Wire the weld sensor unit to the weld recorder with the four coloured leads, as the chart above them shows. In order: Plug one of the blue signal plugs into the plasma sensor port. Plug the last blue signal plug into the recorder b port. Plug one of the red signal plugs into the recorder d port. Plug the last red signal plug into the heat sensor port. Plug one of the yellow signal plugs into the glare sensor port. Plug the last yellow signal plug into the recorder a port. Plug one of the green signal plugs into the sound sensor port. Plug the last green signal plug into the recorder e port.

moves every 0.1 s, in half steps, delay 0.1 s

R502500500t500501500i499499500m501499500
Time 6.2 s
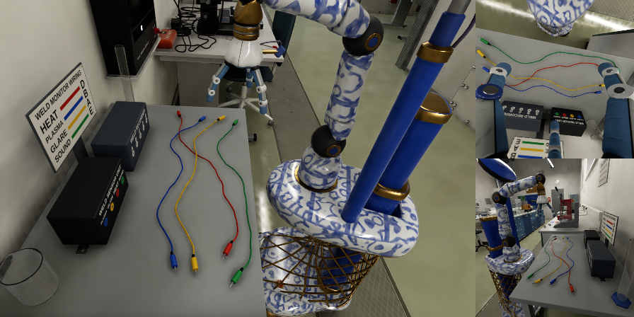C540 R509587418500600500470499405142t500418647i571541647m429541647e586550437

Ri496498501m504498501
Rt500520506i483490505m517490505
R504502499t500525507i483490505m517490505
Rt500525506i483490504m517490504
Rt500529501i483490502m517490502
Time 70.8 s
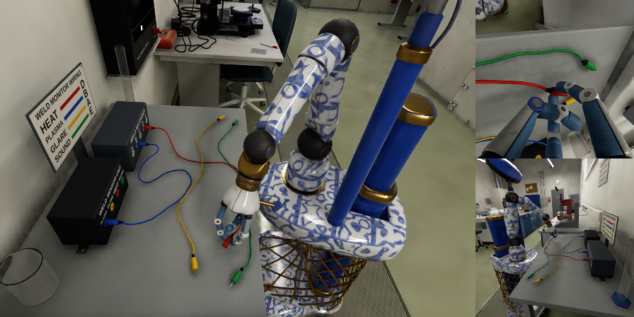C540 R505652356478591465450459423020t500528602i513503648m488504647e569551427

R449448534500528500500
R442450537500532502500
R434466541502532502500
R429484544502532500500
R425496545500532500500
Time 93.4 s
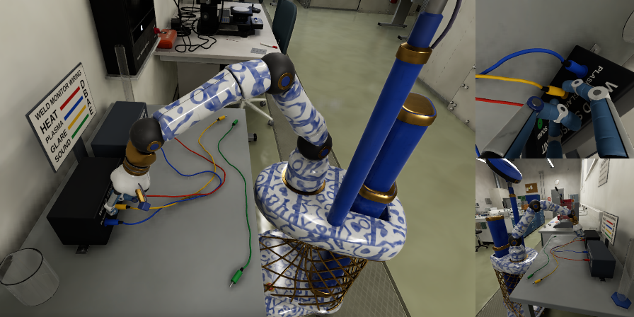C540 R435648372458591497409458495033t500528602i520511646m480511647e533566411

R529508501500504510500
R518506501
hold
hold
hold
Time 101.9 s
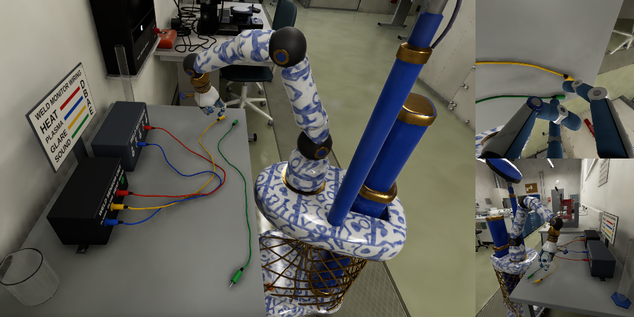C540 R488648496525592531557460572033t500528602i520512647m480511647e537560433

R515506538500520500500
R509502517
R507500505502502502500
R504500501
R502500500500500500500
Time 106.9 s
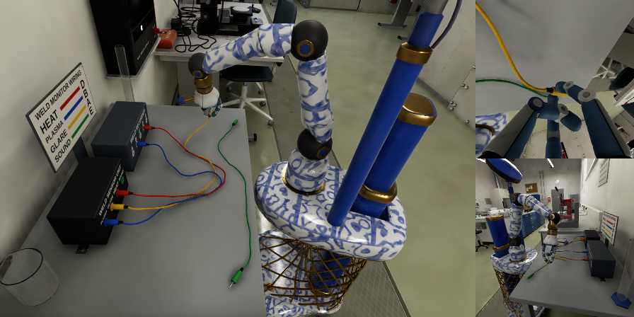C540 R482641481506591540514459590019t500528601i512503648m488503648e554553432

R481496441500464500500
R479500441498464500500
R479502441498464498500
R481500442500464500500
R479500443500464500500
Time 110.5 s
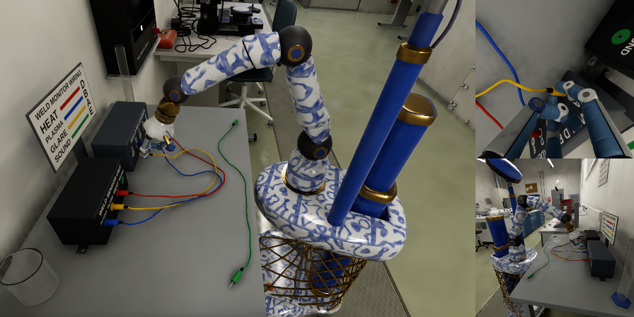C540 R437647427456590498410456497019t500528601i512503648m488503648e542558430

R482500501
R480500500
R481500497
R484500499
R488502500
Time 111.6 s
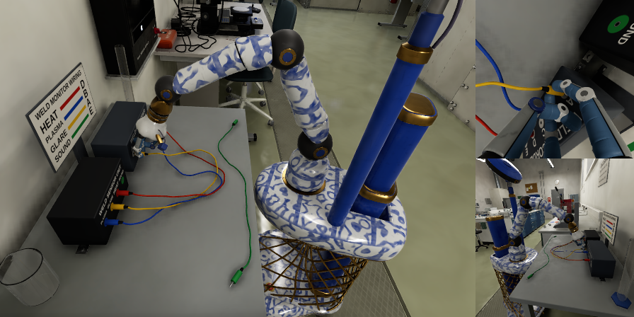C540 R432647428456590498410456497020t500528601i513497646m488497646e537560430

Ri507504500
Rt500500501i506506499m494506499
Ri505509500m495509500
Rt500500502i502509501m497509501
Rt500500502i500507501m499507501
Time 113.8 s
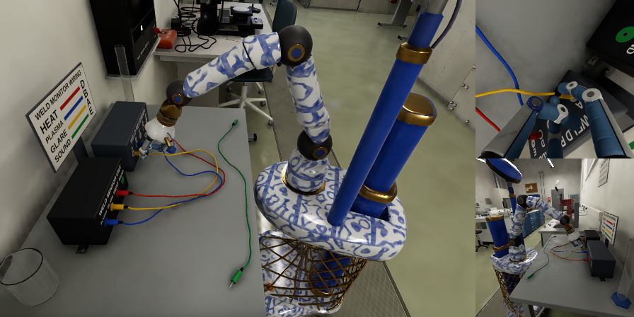C540 R437649428453588498412453497022t500528602i512507647m487507647e543557430

Ri488495495m511494495
Ri491497496m508498497
hold
Rm508500497
hold
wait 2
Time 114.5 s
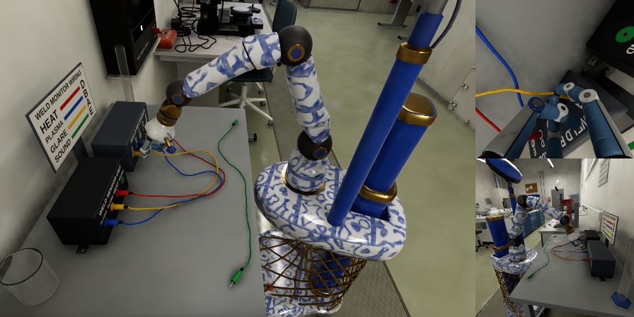C540 R437649428453588498412453497017t500528603i509504646m490504646e543557430

R500498498
R493498497
R486496499
R479496498
R471498497t500500499
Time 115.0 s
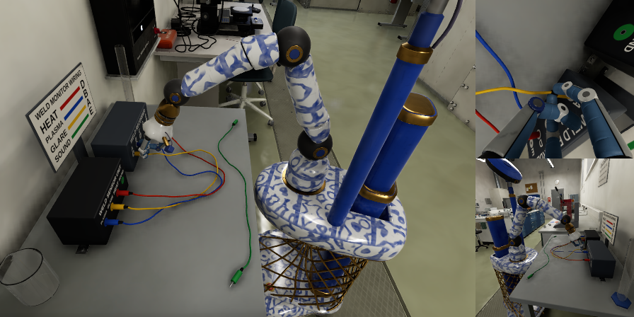C540 R435648428454589498411454497016t500528602i509498644m490497644e541558430

R465500496i493506499m507508500
R467500498i492507499m508509500
R473502499t500500501
R475502499
R479504498t500500499
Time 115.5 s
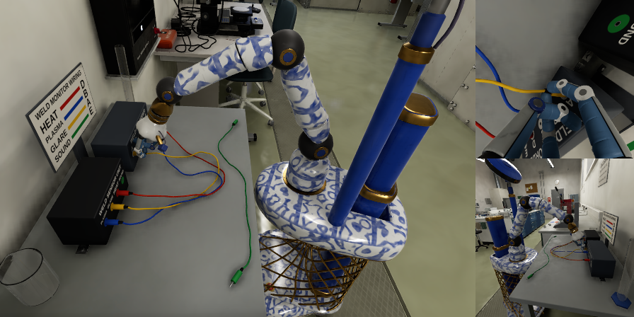C540 R431648428455589498411454497023t500528602i509488641m491488641e537560430

hold
hold
R493504497
R506504499
R516504499
R518504499
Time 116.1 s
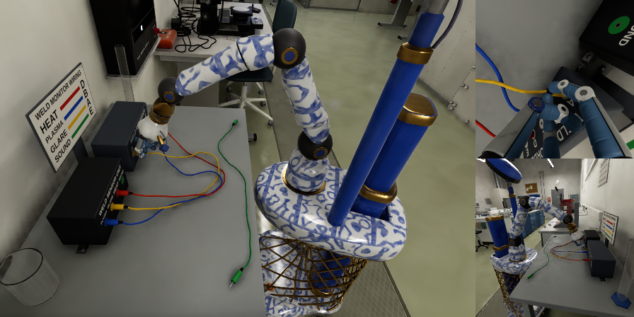C540 R433648428454589498411454497017t500528601i509496644m490496644e539559430

R512502498t500500501i491505497m509506498
Rt500500502i490500496m510502496
Ri490497494m511499495
Rt500500498
Ri507504499m493504499
hold
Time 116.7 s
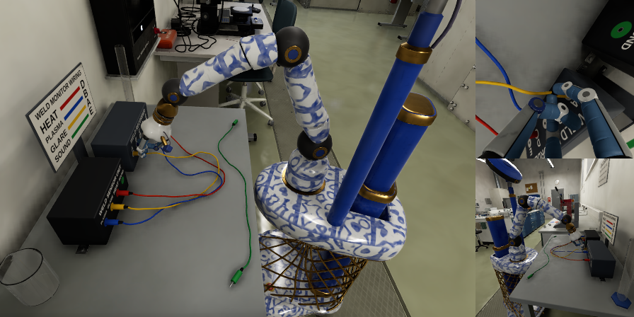C540 R435648428453588498412453497015t500528602i509500645m490500645e541558430

Ri506505499
Ri507505499m494505499
Rt500500501i508506501m492507501
Ri506506503m495507502
Rt500500502i503505503
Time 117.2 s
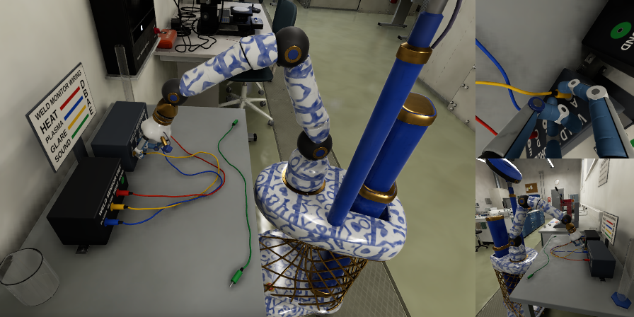C540 R435648427453588498412453497028t500528600i518506643m482505644e541558430

Rt500500502i500503502m500503502
Rm501501501
hold
hold
R506496501
R510488500500498500500m501501500
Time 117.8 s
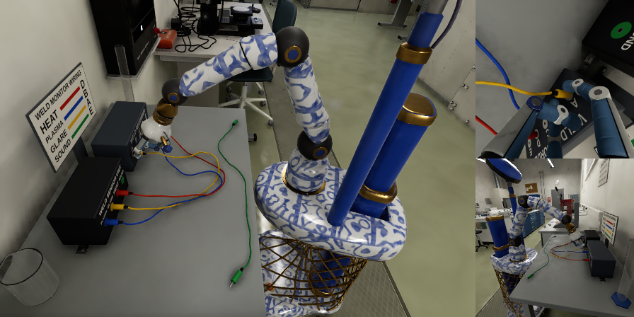C540 R435648428453588498412453497034t500528602i520511646m480511647e541558430

R522474496500492500500
R534464487500488500500
R551470466502484498500
R561484444502480498500
R570496426500478498500
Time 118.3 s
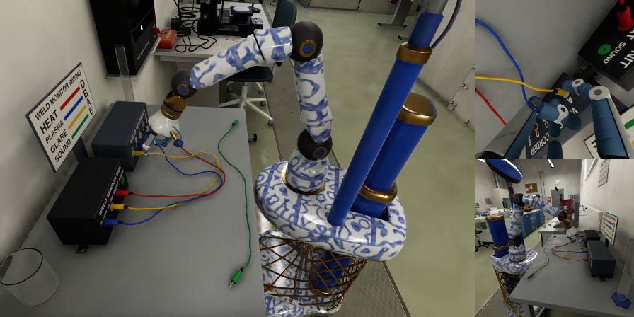C540 R445641420455589493413454485034t500528602i520511646m480512647e552554431

R572500417500476498500
R572502415502476498500
R572504415502476498500
R574504415499476496500
R574504415499476496500
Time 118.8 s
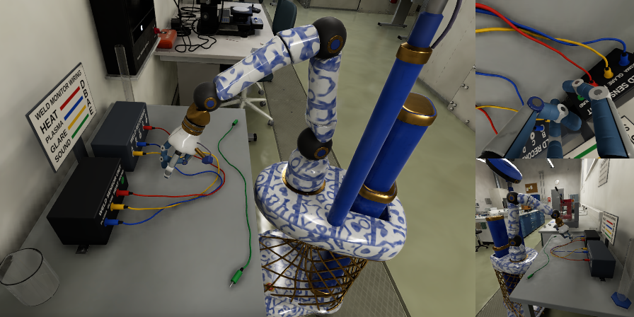C540 R465641397459589483418455465034t500528602i520511646m480512647e564551431

R572504415500478498500
R572502415500478498500
R572504415501476496500
R572504415501476496500
R570508416500476498500
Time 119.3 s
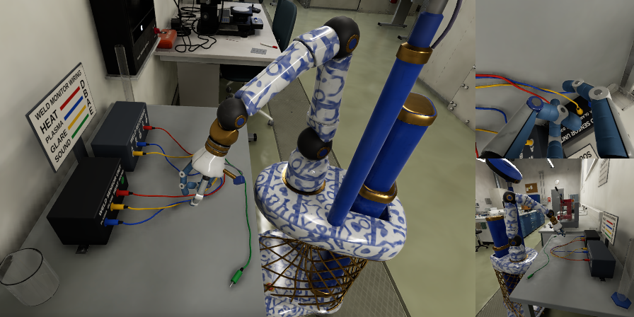C540 R485642374465590476426457448034t500528602i520511646m480512647e570551430

R568512418500476498500
R566516420502476498500
R565516423502476498500
R565516423500476498500
R565518423500476498500
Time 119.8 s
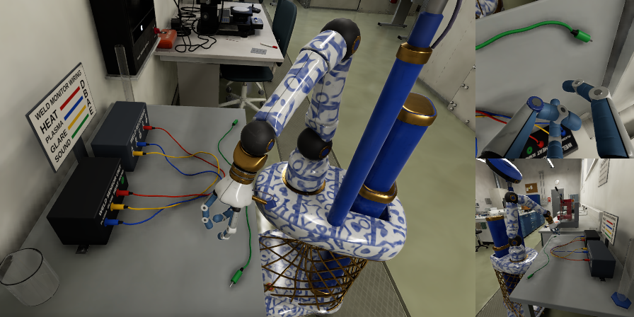C540 R501645354471591471438459433034t500528602i520511646m480512647e569551427

R559518426500478498500
R553516435500480498500
R537510457500486500500
R520504478500494500500
R511502492
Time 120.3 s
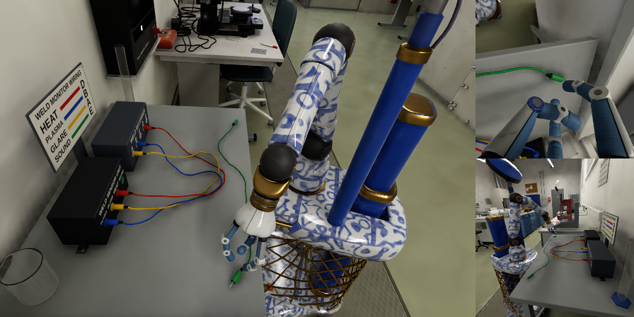C540 R514649338477592467450460423034t500528602i520511646m480512647e564552421

hold
R502502498
hold
hold
hold
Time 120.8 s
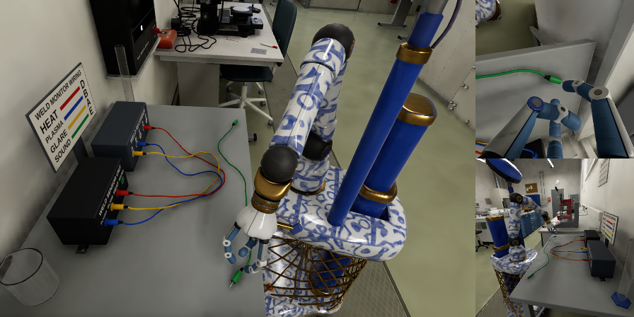C540 R514649337478592467450460423034t500528602i520511646m480512647e564552421

R502518498
R499534496
R499544494
R501548496498500500500e477510476
R504536497
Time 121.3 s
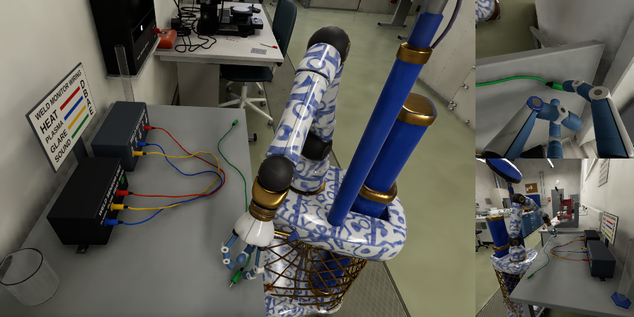C540 R514658336478592466450460423034t500528602i520511646m480512647e560554416

R504518499500500500500
hold
hold
R504502497
hold
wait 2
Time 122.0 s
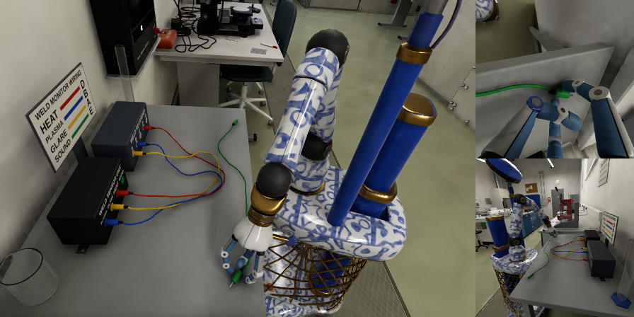C540 R514660336478592466450460424034t500528602i520511646m480512647e560554415

Ri493497501m507495500
hold
Ri492496501m508495500
Ri491495498m509495498
Ri490494497m510494497
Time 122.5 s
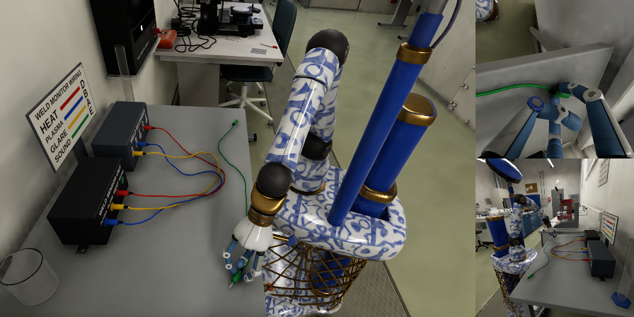C540 R514660336478591466450460424023t500528602i514508648m487507647e560554415

Ri489494496m511494497
Ri489494496m512495496
Ri489496496
hold
hold
R504494499500508500500
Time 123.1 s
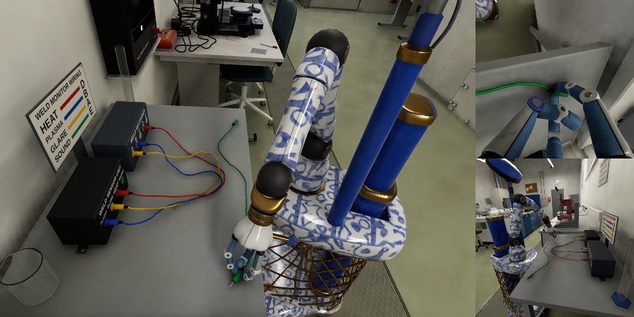C540 R514659336478591466450459424020t500528602i513505648m489505648e560554415

R506482499500516500500m511497495
R506476497500518500500
R504476497502516500500
R504486497502510500500
hold
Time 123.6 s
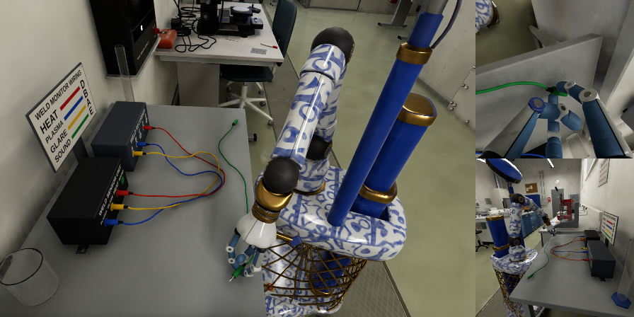C540 R514654336474592470440460431020t500528602i513504648m489503648e563553417

hold
hold
R498498502500502502500
R492490510500504502500
R475474529500510500500
R458460547500516500500
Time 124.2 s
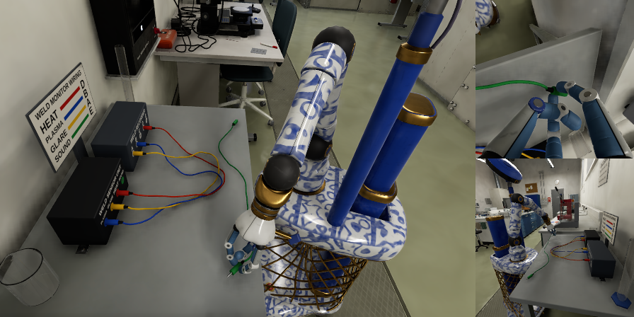C540 R511651340472592471437460434020t500528602i513504648m489503648e564553419

R448452559500520500500
R443452564500522500500
R437466567500522500500
R434482569502522502500
R432492572502522502500
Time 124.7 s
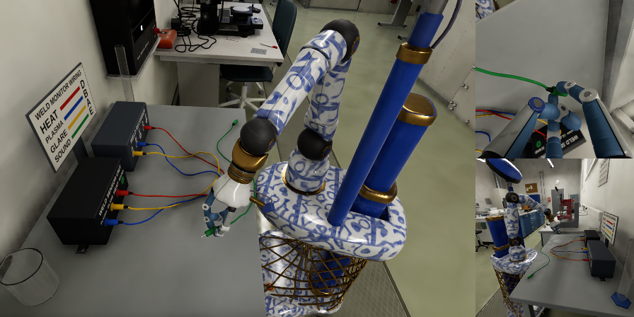C540 R495641356468591475426460446020t500528602i513504648m489503648e568551426

R432498574500522500500
R428500574500524500500
R428502572502524502500
R428502572502522502500
R428502572500522502500
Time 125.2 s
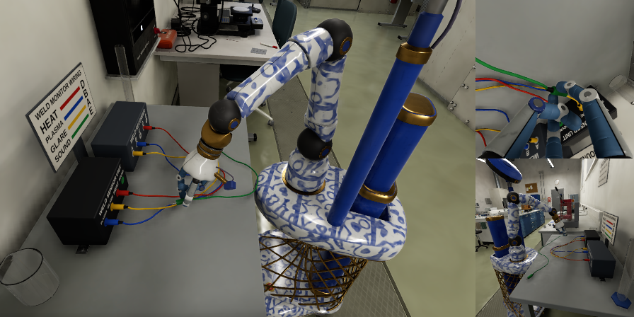C540 R473640379463592484415460465020t500528602i513504648m489503648e563552427

R428502574500522502500
R430502570500522502500
R432504560500522502500
R437510544500520502500
R444520517502518502500
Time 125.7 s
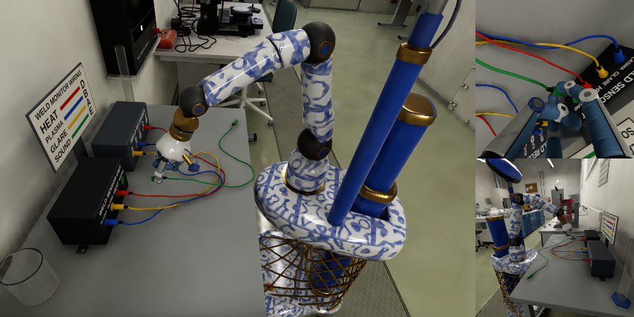C540 R453641397461592492410460483020t500528602i513504648m489503648e552554426

R454528492502518502500
R460530481500516502500
R466526482500512502500
R479516488500508502500
R493508493
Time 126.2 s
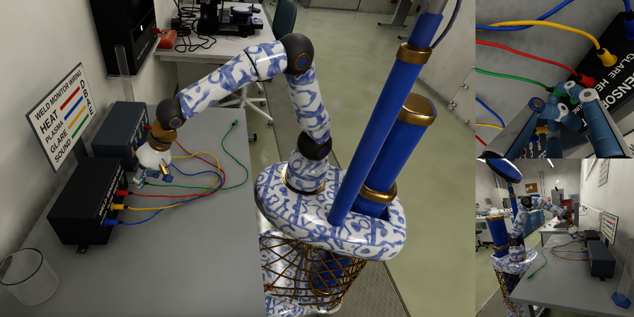C540 R441648394460592498409460495020t500528602i513504648m489503648e541560419

hold
R502502498
hold
hold
hold
R499498504
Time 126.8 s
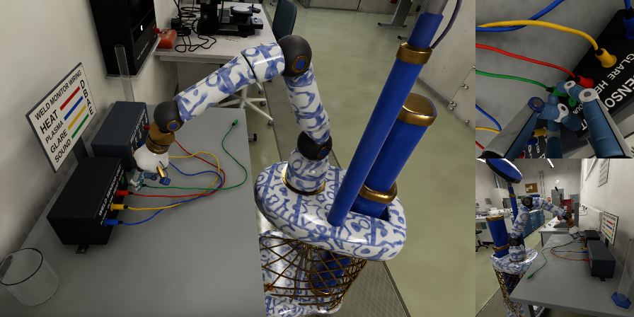C540 R441648394459591498409459495020t500528602i513504648m489503648e540560419

R496496511
R492494514
R488494512500498498500
R487498508
R488500502500500500500
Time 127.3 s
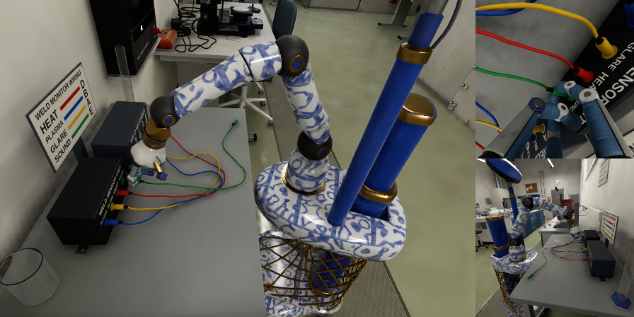C540 R438647397460592497408460494020t500528602i513504648m489503648e539560420

R484500499
R480502500
R482502499
R484502501
R488500500
